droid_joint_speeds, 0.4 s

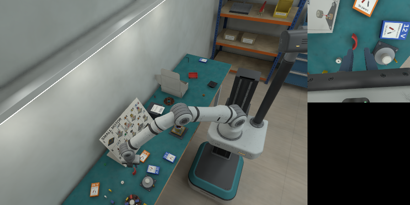R joints 44 57 65 0 58 113, 552 -479 111, -1 0 -100, -39 92 0, 24. Torso joints 545. Base. Camera 870 -9 1273, -55 -39 -74, -48 87 -11

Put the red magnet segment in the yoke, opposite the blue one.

[0.00, 0.22, -0.10, -0.01, -0.14, 0.21, 0.78, 0.000, 0.000, 0.000, 0.000]
